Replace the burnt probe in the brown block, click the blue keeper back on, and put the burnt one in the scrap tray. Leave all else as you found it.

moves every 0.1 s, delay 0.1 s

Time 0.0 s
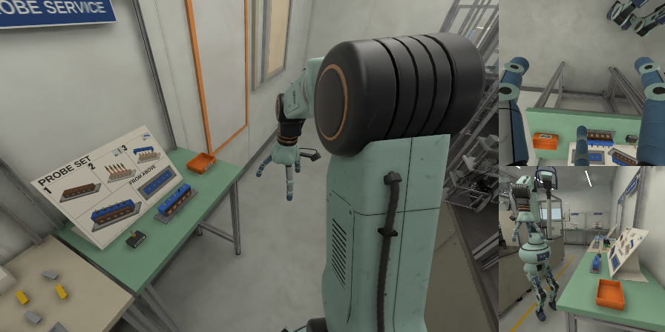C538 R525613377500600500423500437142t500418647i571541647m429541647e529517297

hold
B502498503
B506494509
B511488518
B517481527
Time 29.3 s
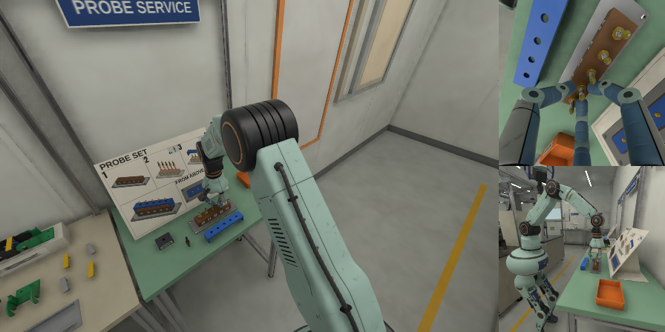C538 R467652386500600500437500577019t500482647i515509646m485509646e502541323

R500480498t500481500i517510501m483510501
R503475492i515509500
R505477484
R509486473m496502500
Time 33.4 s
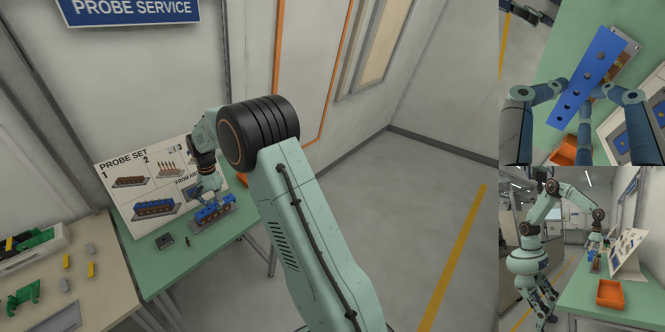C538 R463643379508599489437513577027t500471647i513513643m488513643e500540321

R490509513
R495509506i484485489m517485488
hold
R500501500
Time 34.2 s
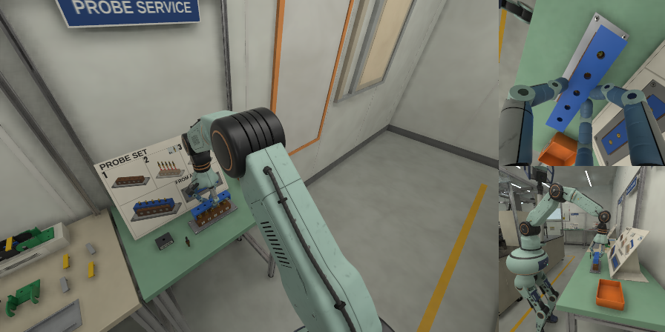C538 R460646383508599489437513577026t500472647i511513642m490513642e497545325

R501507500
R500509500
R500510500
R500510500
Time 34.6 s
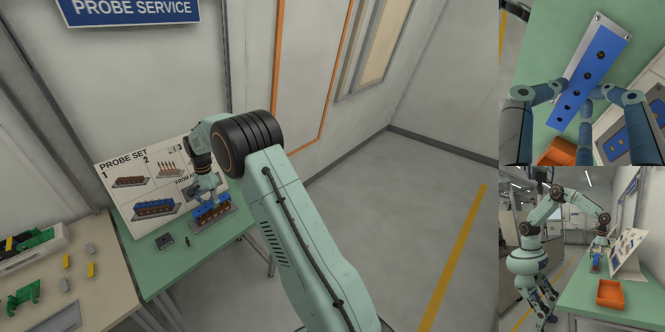C538 R460650383508599488437514577026t500472647i511513642m490513642e497547326

R500509500
R500509500
R500508500
R500507500
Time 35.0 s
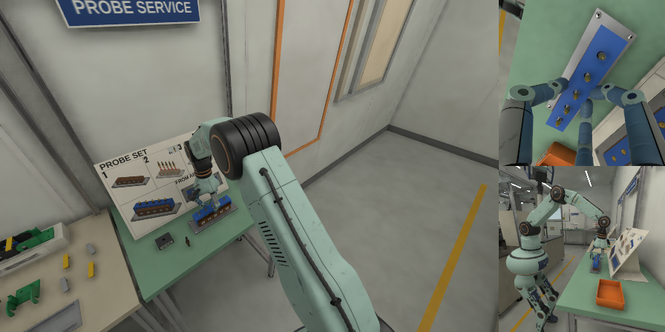C538 R460654383508599488437514577026t500472647i511513642m490513642e496548327

R500506500
R500507500
Ri487485490m513484490
hold
hold
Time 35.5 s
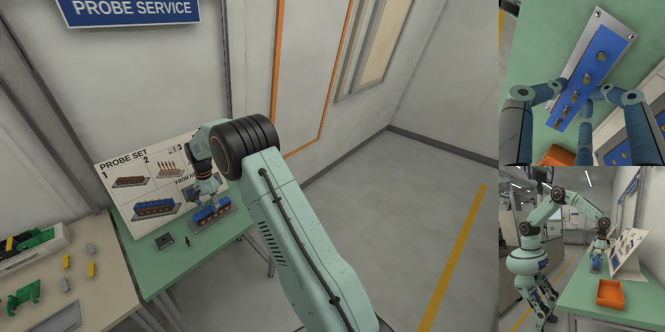C538 R460655383508599489437514577024t500472647i510513641m491513641e496549327

R501501499m511484491
R501497499
R500497499
R500497500
hold
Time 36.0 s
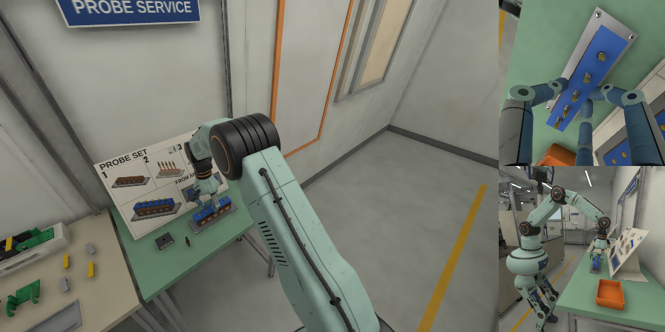C538 R460654382508599488437514576025t500472647i511513642m491513642e496548327

hold
Rt500514495i493492496m507492496
Rt500501500i499500500m501500500
Rt500498500i502501500m498501500
Rt500496500i503501500m496501500
Rt500490499i514505501m486505501
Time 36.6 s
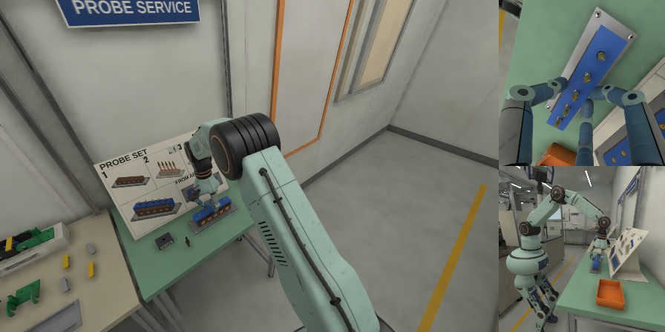C538 R460654383508599489437514577030t500469647i512515642m490515642e496548327

R501500499t500488499i520507503m479508503
Rt500494500i519505504m479505504
Rt500499500i511502503m487501503
hold
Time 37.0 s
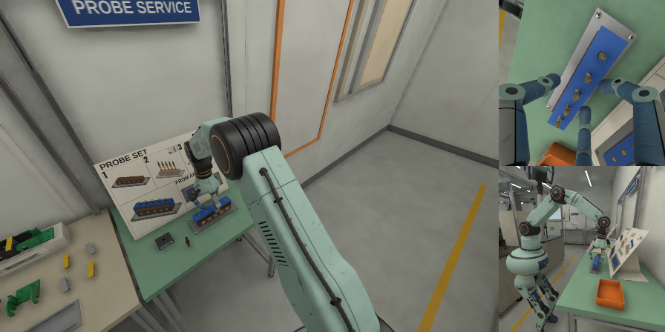C538 R460653382508599489437514577060t500459646i530520646m469521646e496548326

Ri502499500
Rt500501500i501499500
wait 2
R500488500t500511500i490494500m510494500
R499475499t500512500
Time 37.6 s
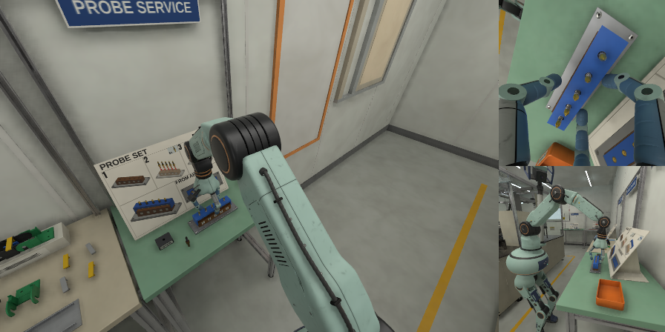C538 R460653382508599488437514577061t500461647i533519646m466520646e496547326

R496470491501500501500t500512500i490494500m510494500
R491471482502499502500t500512500i490494500m510494500
R486482470504499502500t500502499i497498499m503498499
R482495461505500503500t500510496i487493494m513492494
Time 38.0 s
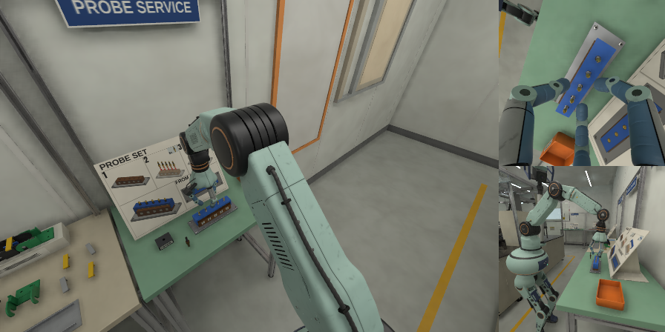C538 R457641377506599491436510576032t500477647i521512647m479512647e498538317

R481502457506500504500t500504500i496498500m504497500
R481503457506500504500t500502501i498499501m502499501
R482506460t500500502m499501503
R484508465t500506497i492495496m508495496
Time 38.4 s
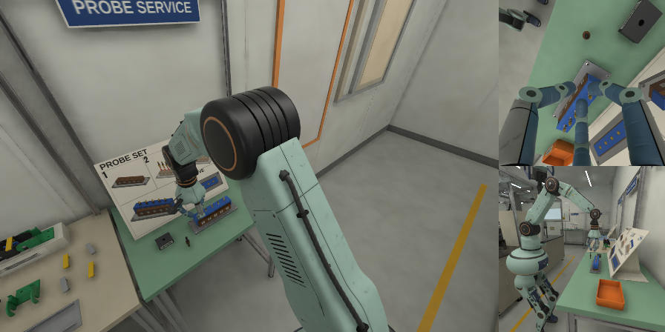C538 R449642359501600500436500577022t500481646i516509646m484509646e498530306

R487509473t500499500i501500500m500500501
R491506481t500505498i494496497m506496497
R495504489t500496502i504502502m496502502
Rt500502500i498499500m503499499
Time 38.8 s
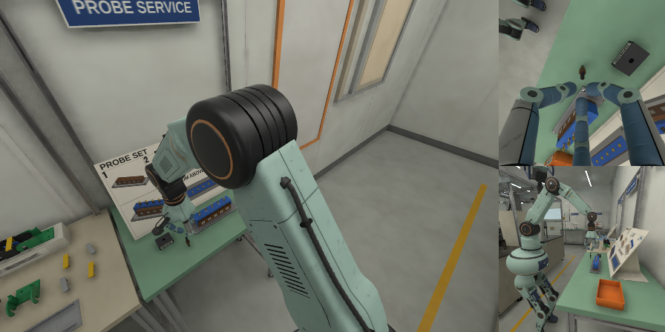C538 R444645348501600500436500577014t500484645i513507644m488507645e496529303

Rt500497502i504502503m496503502
hold
R500501500
R500506500i501501500
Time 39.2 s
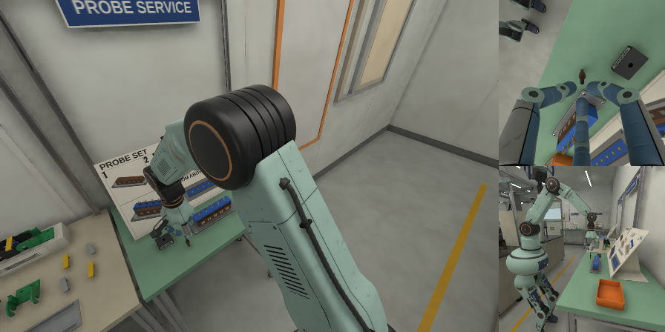C538 R444645348501600500436500577019t500482647i515509647m485509646e496530303

R499512501
R499516501500500501500
R499517500
R500513500
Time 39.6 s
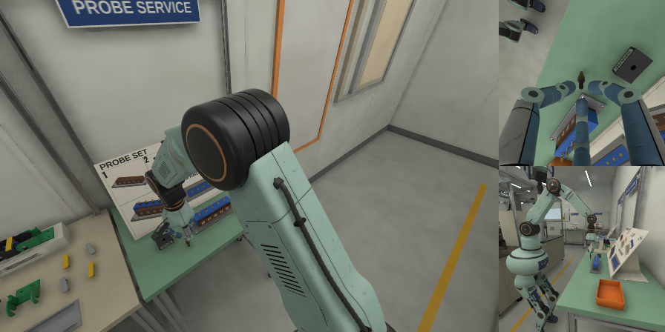C538 R444651348500600500436500577021t500482647i516509646m484509646e493532305

R500510500
hold
hold
hold
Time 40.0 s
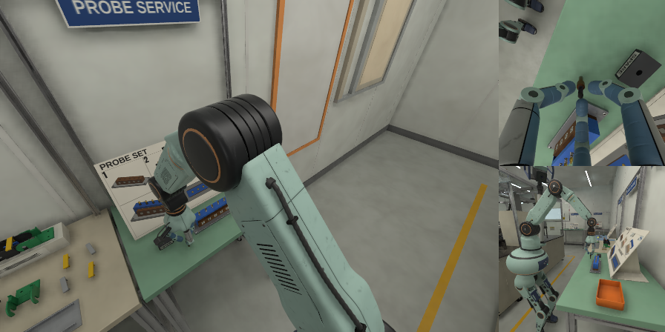C538 R444654348500600500436500577021t500482647i516509646m484509646e492533306

hold
Rt500506500i496498500m504498500
hold
Rt500506500i496498500m504497500
Rt500504500i496497500m504497500
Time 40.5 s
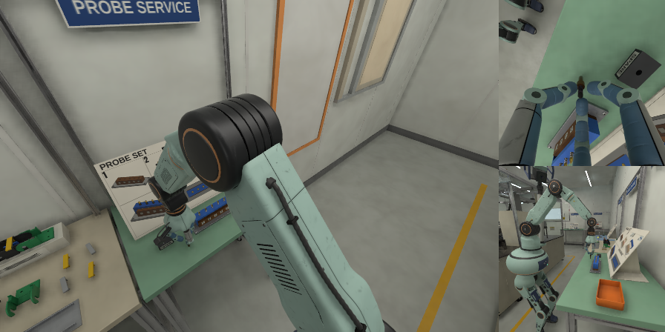C538 R444654348500600500436500577013t500487647i513508646m487508647e492533306

Rt500503499i497498499m503498499
Rt500508496i491495495m509495495
Rt500503499i498499499m503499499
Rt500505498i495497497m505497497
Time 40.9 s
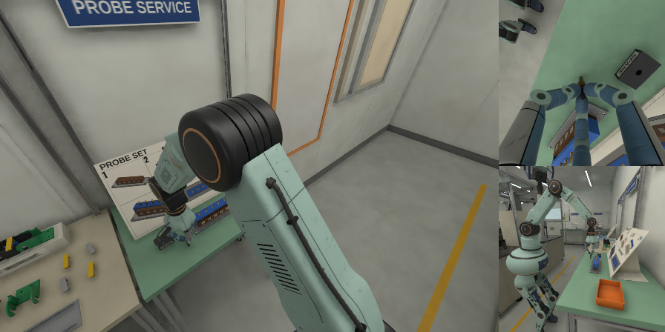C538 R444654348500600500436500577004t500491646i509505645m491505645e492533306

Rt500507497i492495496m509495496
Rt500506497
Ri493496496m507496496
R500495500t500504498i495497497m505497497
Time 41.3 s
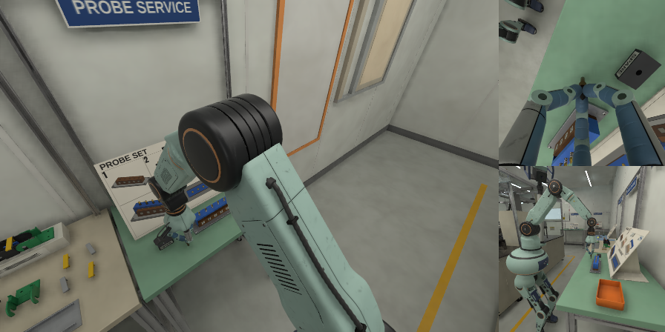C538 R444654348500600500436500577003t500492646i509505645m492505646e492533306

R500484500i496498498m504498498
R501472501t500503498
R502462503t500502499m503498498
R507460511501501499500i497498498
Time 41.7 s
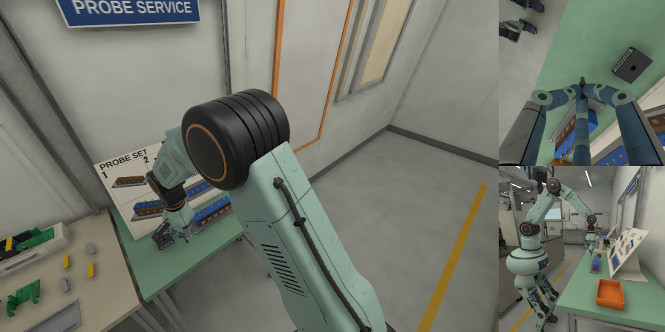C538 R444645348500600500436500577003t500491646i509505645m491505646e497529302

R514467523504501498500
R521478534506500497500i496498498m504498498
R525491540507500497500t500504498
R528498543508500497500m505498498
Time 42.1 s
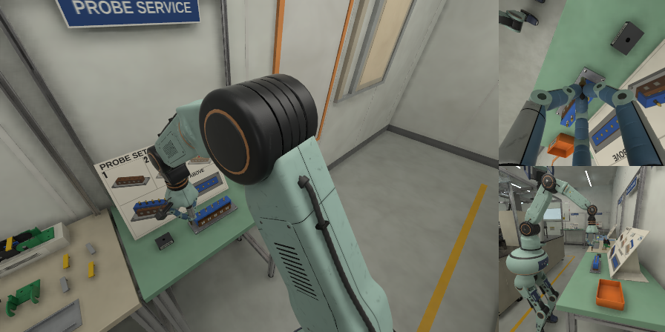C538 R451633360502600506436497577004t500491646i509505645m491505645e502526303

R528500544509500497500
R529500545509500496500i495497498
R528501544509500496500
R527501544509500497500
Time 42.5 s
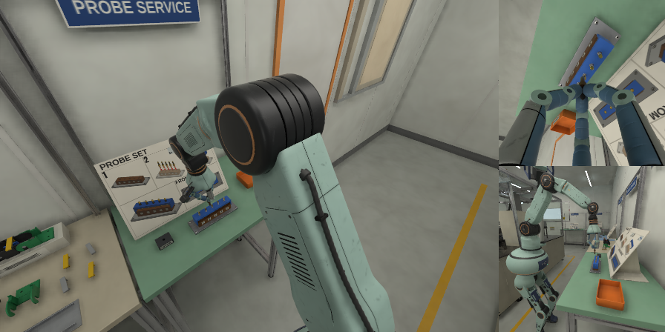C538 R464632380507598518436490576003t500491646i509505646m491505646e504528308

R528501543509500497500t500503499i496498498m504497498
R529502545509500496500i497498498m504498498
R528503545509500496500t500502499m503498498
R527506544509500497500i498499499
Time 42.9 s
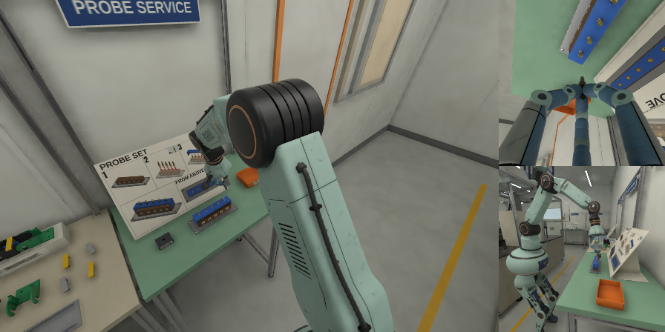C538 R476633399512595530436484575004t500491646i509505646m491505646e507532315

R528509544509499497500m502499499
R528512543509499497500t500502499
R527513543509500497500
R526512542508500497500
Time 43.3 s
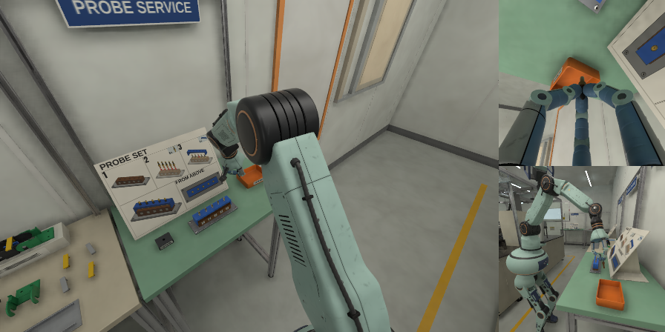C538 R489637419516590542434478572004t500491646i509505646m491505646e509539325

R525512540508500497500
R523511536508500497500
R518508528506500498500
R511505518504500499500
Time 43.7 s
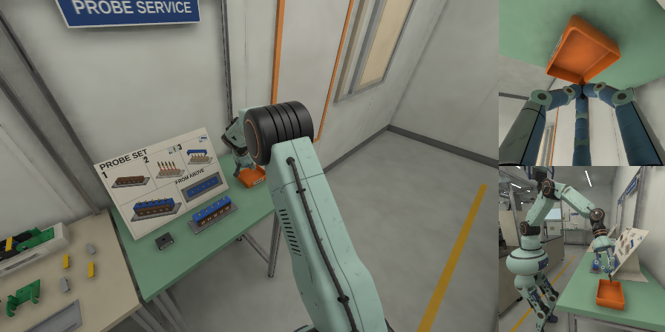C538 R500641435519584550434474570004t500491646i509505646m491505646e511546333

R504503508
hold
hold
hold
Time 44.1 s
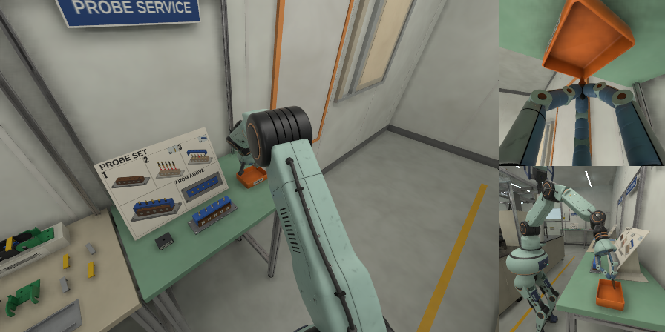C538 R501642439520583553433472569004t500491646i509505646m491505646e512547334

R500508500
R500517500
R499524500501500500500
R499525499
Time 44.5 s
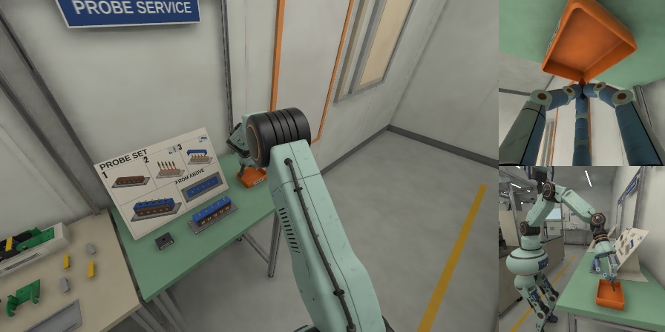C538 R501647439520583553433472569004t500491646i509505646m491505646e511550336

R500521499
R500513499
R500507499
R499502500500499500500
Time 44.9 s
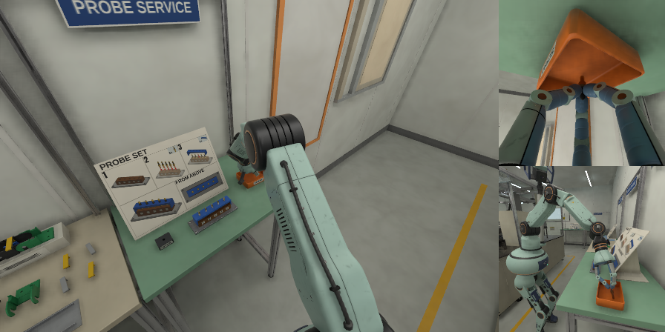C538 R501655438520582553433472569004t500491646i509505646m491505646e510553338

hold
hold
Rt500501499i498499499
Rt500501500i499500500m501500500
Rt500499500i501501500m499501500
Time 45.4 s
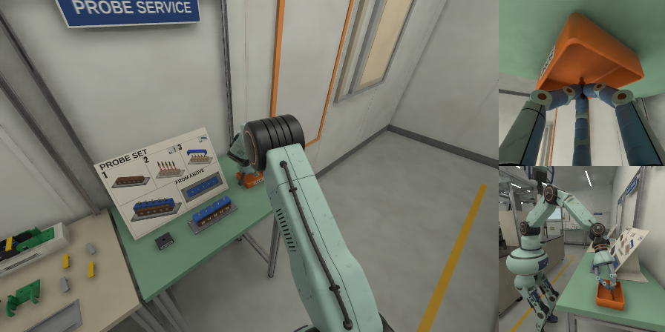C538 R501655439520582553433472568004t500491646i509505646m491505646e510553338

Rt500497500i503502500m497502500
Rt500495500i505503500m495503500
Rt500492500i506503500m494503500
hold
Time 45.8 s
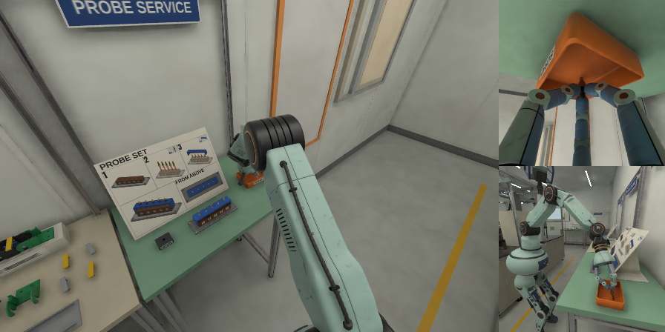C538 R501655439520582553433472568012t500487646i513507646m488507646e510553338

hold
hold
hold
hold
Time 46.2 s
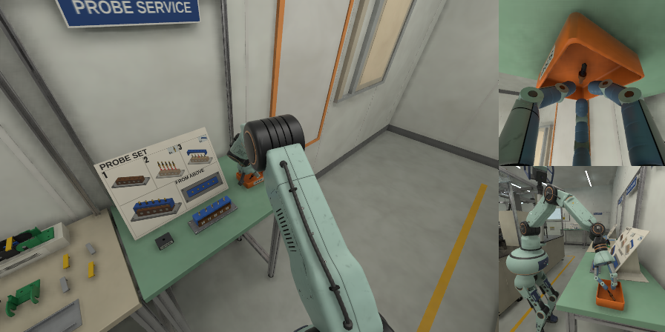C538 R501655439520582553433472568021t500482646i516509646m484509646e510553338

hold
hold
hold
R501489500t500493500i506503500m494504500
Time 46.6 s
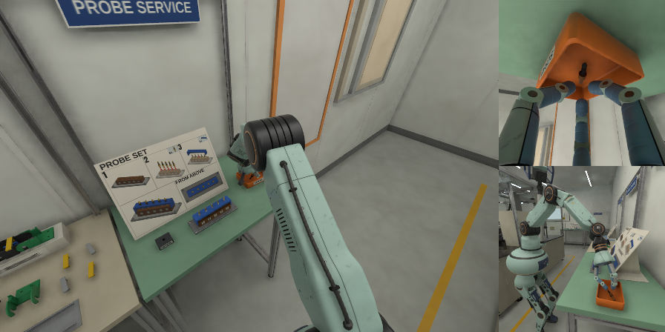C538 R501655439520582553433472568021t500482646i516509646m484509646e510553338

R501477499t500485500i512507500m487507500
R501470496499500500500
R502469492497501501500
R504470488493501503500
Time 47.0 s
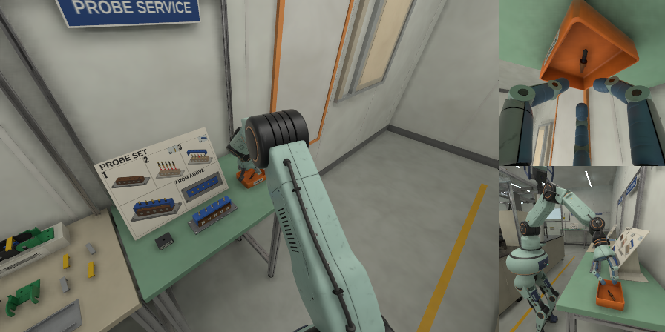C538 R501645437519583553433472569046t500468646i526515646m473515646e512547333

R505473484487500504500
R505475481485500505500
R505478480486500505500
R505483483488500504500
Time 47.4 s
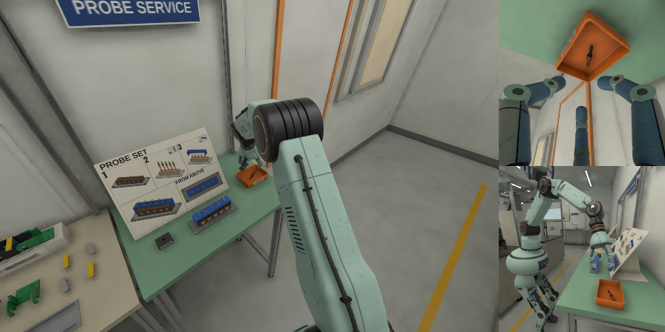C538 R503634430514592538435480573050t500467646i528516646m471516646e516540329

R503488488491500503500
R501495494
hold
R500500500
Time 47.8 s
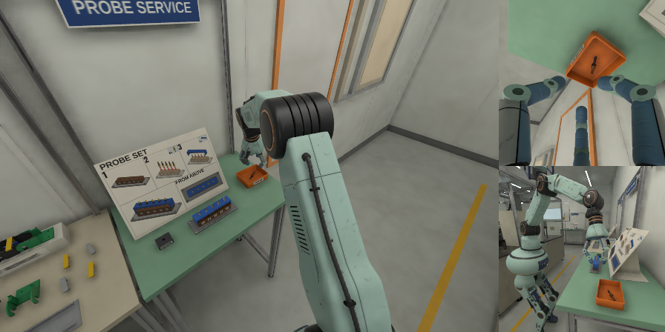C538 R504630425511595528435485575050t500467646i528516646m471516646e517539328

hold
hold
hold
hold
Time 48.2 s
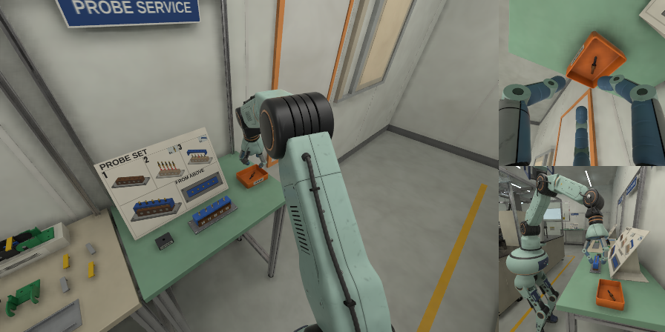C538 R504629425511595528435485575050t500467646i528516646m471516646e517539329

hold
hold
hold
hold
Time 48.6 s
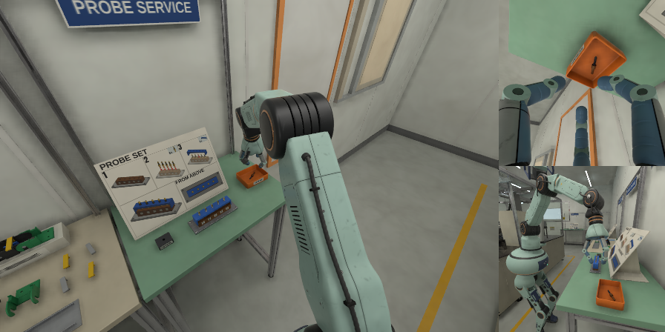C538 R504629425511595528435485575050t500467646i528516646m471516646e517539329

done
